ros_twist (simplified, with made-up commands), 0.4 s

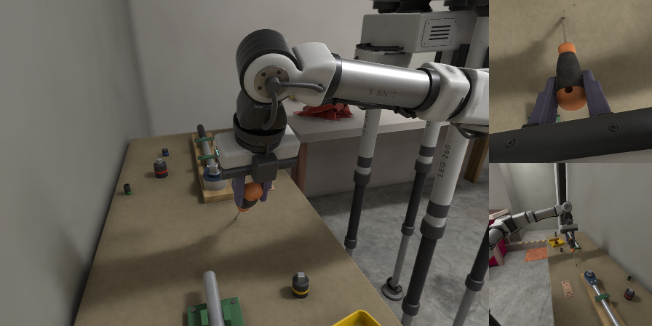R 676 266 125, 1 -32 -95, -100 -2 0, 30. Camera 799 677 392, -24 -87 -44, -96 29 -4

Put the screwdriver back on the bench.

twist: {linear: {x: -0.003, y: 0.078, z: -0.101}, angular: {x: 0.32, y: 0.01, z: 0.00}}
gripper: {position: 0.028}
